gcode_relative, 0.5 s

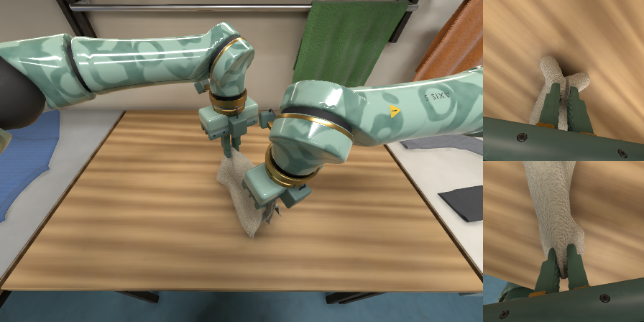R 432 -51 103, 18 11 -98, 52 -86 0, 11. L 563 24 102, -1 0 -100, 51 -86 0, 11. Base. Head 0 48. Camera 238 0 426, 67 0 -74, 0 -100 0

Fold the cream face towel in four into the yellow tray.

T1 G91 G1 X-2.3 Y-12.6 Z11.0 A-0.6 B-0.6 C16.0 S6.0
T2 G91 G1 X-30.3 Y20.4 Z10.9 A-0.1 B-0.6 C15.8 S6.4
